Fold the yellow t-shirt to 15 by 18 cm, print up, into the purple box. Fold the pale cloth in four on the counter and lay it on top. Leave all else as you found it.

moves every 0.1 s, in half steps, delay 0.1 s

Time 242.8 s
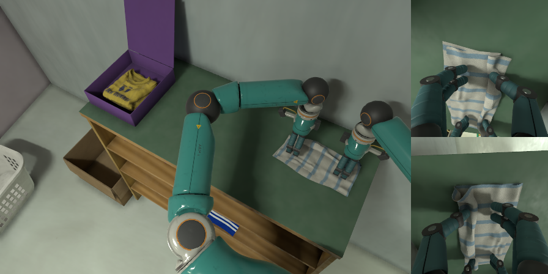C556 R594725366495600495447493416035t500475645i512527646m488527646e621673297 L562726386498600493553507584038t500526645i512470647m488471646e489668381

R500502500508500494500t500496501 L500502500509500495500t500502501i500502500m500502500
R500502500506500495500t500495501 L500504500506500495500i500501500
R500502500505500496500t500496501 L500502500505500496500m500499501
R500502500t500497501 Lt500503500
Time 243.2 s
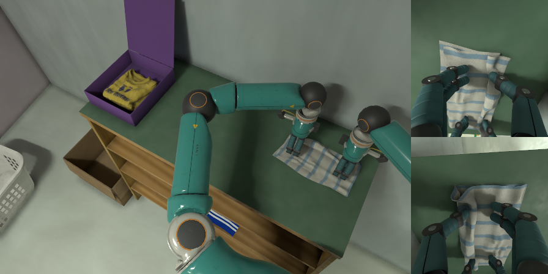C556 R593725366498600501446500416038t500472645i512527647m488527647e623672296 L562726386502600499554500584036t500526645i512473646m488474646e487667381

Rt500499500
Rt500501500 Lt500502500
Lt500501500
Li500499501
R500504500 L500504500m500499500
R500506500 Lt500500501
hold
Rm500501500 L501506502
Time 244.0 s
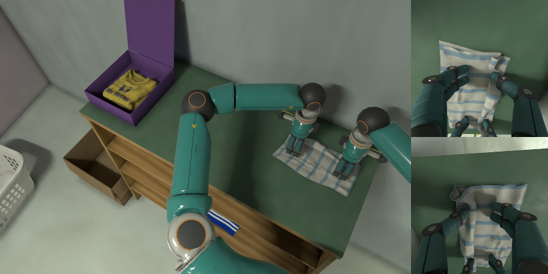C556 R593725366499600501446501416038t500471646i512527646m488527647e623672296 L562726386502600499553500584038t500528646i512474646m488473647e487667381

Rt500501499
Li500498501
R501506502
Lt500500499
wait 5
R501506502498500501500 L500506500498500501500
hold
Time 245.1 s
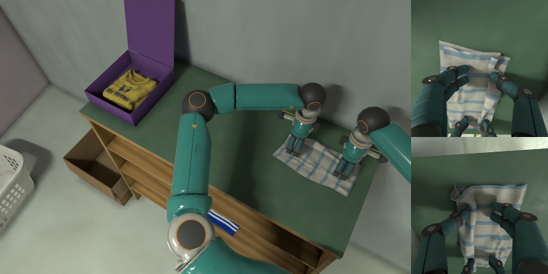C556 R594725366498600501446500416037t500472645i512527646m488527646e622673296 L562726386501600499553500584038t500528645i512474647m488473647e487667381

R500506500498500501500t500497500i500503500m500503500 L501504502497500503500t500502501i500495501m500498500
R499506498498500501500t500496501i500504501m500504501 L500504500t500503501i500494501
R497506497m500504500 L497504497
R497506497t500493501i500507501m500506500 L496506495t500507500i500492500m500496500
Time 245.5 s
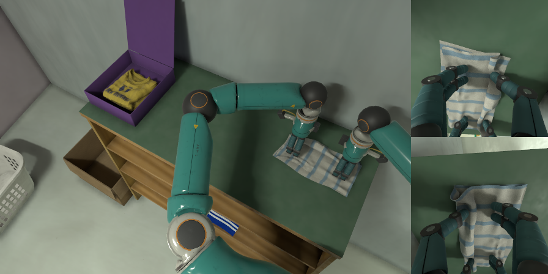C556 R593725365498600500446499416040t500471645i512528647m488529647e622673296 L562726386500600498553502585040t500528645i512471647m488471647e488668381

R497506497t500495501i500505500m500504500 L496506495t500505500i500495500m500499500
R498506494t500491500i500510500m500505500 L496504495t500509500i500490500m500495500
R498506494i500507500m500501500 L496504495t500507500i500493500m500498500
R498504494t500489500i500510500m500504500 L498504494t500511500i500488500m500494500
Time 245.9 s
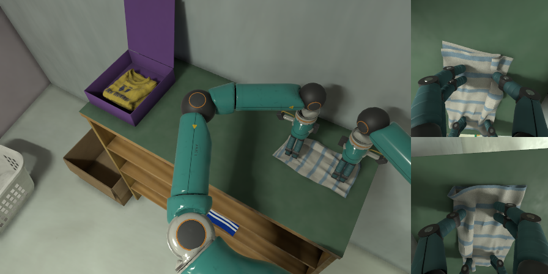C556 R593725364498600500446499416053t500464645i512535647m488534647e623673296 L561726385500600498554502584051t500535645i512465647m488468647e487667381

R497504497m500502500 L498504494t500508500i500492500m500497500
R496504495t500490500i500510500m500506500 L495504494t500511500i500489500m500492500
R498504494i500508500m500504500 L495504494i500491500m500492500
Li500492500
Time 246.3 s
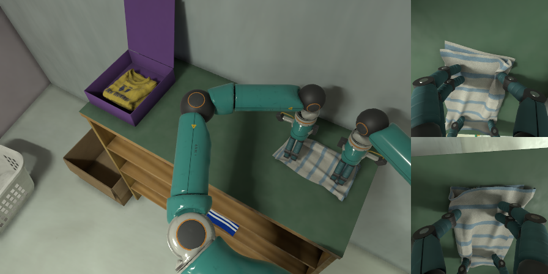C556 R592725363498600500446499416068t500456645i512543646m488538647e624673295 L560726383500600498554502584068t500545645i512457646m488462647e486667381

Rt500501500i500501500m500497500 L499506498t500499500i500499500m500501500
R500504500t500512499i500491499m500491499 Lt500488500i500510500m500511499
Rt500523497i500483498m500484497 Lt500476497i500520498m500519497
Rt500528495i500478497m500480496 Lt500468493i500526496m500524495
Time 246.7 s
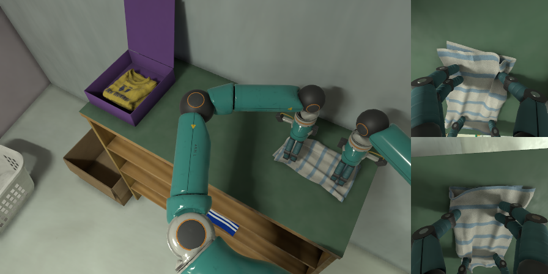C556 R592725363498600500446499416051t500465644i512536646m488531645e624673295 L560726383500600498553502584053t500536645i512463646m488469646e486667381

Rt500518497i500485498m500486498 Lt500476494i500521497m500519496
Rt500507500i500491500m500492500 Lt500489498i500512499m500511499
Rt500499502m500497501 Lt500501502i500504501m500504501
Ri500499502m500499502 Lt500505504i500500502m500500503
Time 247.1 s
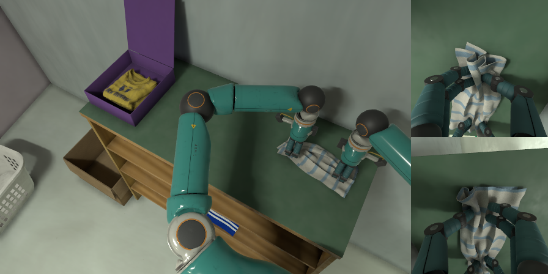C556 R592726363498600500446498416021t500482642i512522644m488517644e624673295 L560727383500600497553502584012t500514640i512482643m488487643e486668381

Rt500497502
Lt500504503i500498502m500499502
Rm500500501
Rt500498501
hold
